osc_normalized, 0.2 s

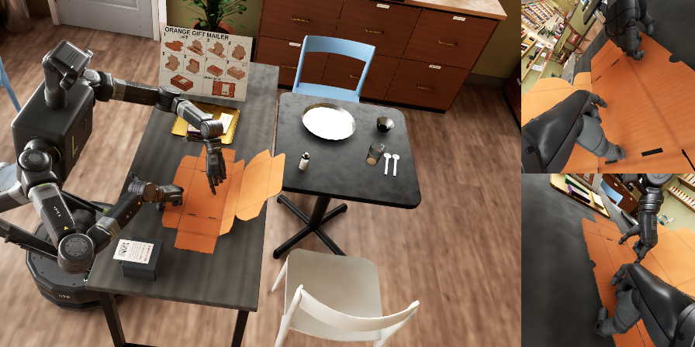R 455 -80 -1, 7 7 -99, 65 76 10, 30, tips 17 16 107, 16 78 107, 6 44 75, -10 41 66, -21 39 60. L 601 49 16, 19 3 -98, -17 99 0, 59, tips 15 4 124, 15 -97 125, 6 -44 74, -10 -40 66, -22 -39 59. Base. Camera 738 -1106 1385, 2 67 -74, 99 11 13

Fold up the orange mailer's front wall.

[0.006, -0.001, 0.022, 0.000, 0.000, 0.000, 0.39, 0.000, 0.000, 0.000, 0.000, 0.000, 0.000, 0.000, 0.000, 0.000, 0.000, 0.000, 0.000, 0.000, 0.000, 0.000, 0.000, 0.000, 0.000, 0.000, 0.000, 0.000, 0.07, -0.008, 0.001, 0.001, 0.003, 0.007, -0.006, 0.000, 0.000, 0.000, 0.000, 0.000, 0.000, 0.000, 0.000, 0.000, 0.000, 0.000, 0.000]
